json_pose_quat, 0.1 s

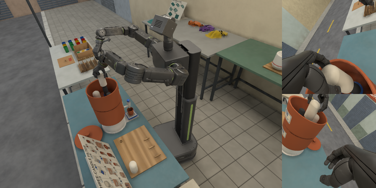R 520 -360 1185, 0 0 -100, 71 71 0, 22, tips 13 22 105, 20 57 105, 5 56 105, -8 34 56, -18 33 50. L 541 -70 1190, 0 0 -100, -88 47 0, 43, tips 14 -11 105, 20 -67 106, 5 -67 105, -8 -36 47, -19 -35 42. Base. Camera 456 964 1858, -13 -74 -66, -96 27 -11
{"right": {"position": [0.520, -0.360, 1.185], "rotation": [0.002, -0.382, -0.924, 0.002], "gripper": 0.022, "thumb": [0.013, 0.022, 0.105], "index": [0.020, 0.057, 0.105], "middle": [0.005, 0.056, 0.105], "ring": [-0.008, 0.034, 0.056], "little": [-0.018, 0.033, 0.050]}, "left": {"position": [0.541, -0.070, 1.190], "rotation": [0.001, -0.515, 0.857, 0.001], "gripper": 0.043, "thumb": [0.014, -0.011, 0.105], "index": [0.020, -0.067, 0.106], "middle": [0.005, -0.067, 0.105], "ring": [-0.008, -0.036, 0.047], "little": [-0.019, -0.035, 0.042]}, "base": [0.000, 0.000, 0.000]}

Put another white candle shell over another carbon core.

{"right": {"thumb": [0.013, 0.021, 0.104], "ring": [-0.008, 0.034, 0.055], "little": [-0.018, 0.033, 0.049]}, "left": {"position": [0.541, -0.069, 1.186], "rotation": [0.001, -0.515, 0.857, 0.000], "gripper": 0.029, "thumb": [0.014, -0.024, 0.103], "index": [0.020, -0.060, 0.104], "middle": [0.005, -0.061, 0.104], "ring": [-0.008, -0.036, 0.046], "little": [-0.018, -0.035, 0.042]}}
